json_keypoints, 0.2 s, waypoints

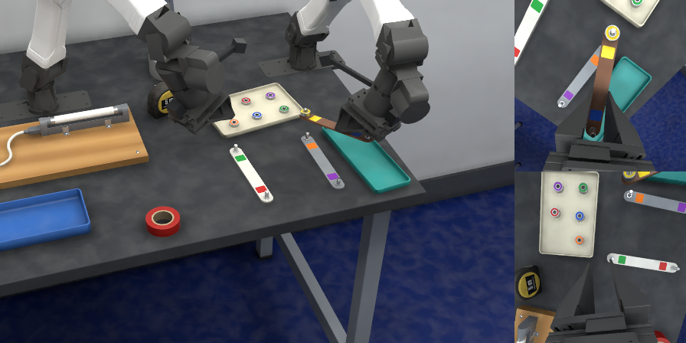R 312 30 89, -10 42 -90, 91 40 8, 32. L 406 245 76, -23 -20 -95, -49 87 -6, 24. Camera 1642 -401 1066, -73 28 -63, 33 94 3
{"right": {"points": [324.0, -20.8, 197.2, 288.0, 19.8, 87.1, 335.1, 40.3, 91.3]}, "left": {"points": [433.5, 268.6, 189.9, 395.2, 264.0, 74.1, 416.8, 225.4, 77.0]}}

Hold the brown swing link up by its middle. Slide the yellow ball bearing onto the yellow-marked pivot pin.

{"right": {"points": [325.1, -29.6, 197.2, 289.1, 11.0, 87.1, 336.1, 31.5, 91.3]}, "left": {"points": [440.0, 291.3, 202.3, 413.8, 287.2, 84.0, 427.5, 255.6, 87.1]}}
